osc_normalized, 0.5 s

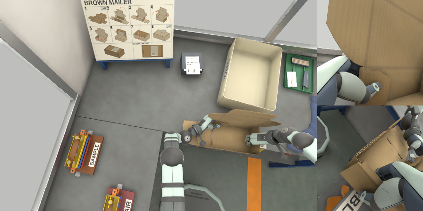R 522 -147 846, 0 -22 -98, -3 98 -22, 10, tips 14 30 103, 18 52 104, 3 53 104, -10 52 101. L 595 32 865, 13 -93 -34, -90 3 -44, 1, tips 16 -34 102, 18 -50 105, 4 -45 102, -10 -41 100. Base. Camera 304 302 1827, 32 6 -94, 17 -98 0

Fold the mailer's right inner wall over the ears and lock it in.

[0.003, -0.033, 0.012, 0.181, 0.008, -0.005, 1.00, -0.002, 0.008, -0.003, -0.002, -0.018, -0.005, 0.002, -0.023, -0.007, 0.002, -0.008, -0.002, 0.001, 0.002, 0.000, 0.000, 0.000, 0.000, 1.00, 0.000, 0.000, 0.000, 0.000, 0.000, 0.000, 0.000, 0.000, 0.000, 0.000, 0.000, 0.000, 0.000, 0.000, 0.000]
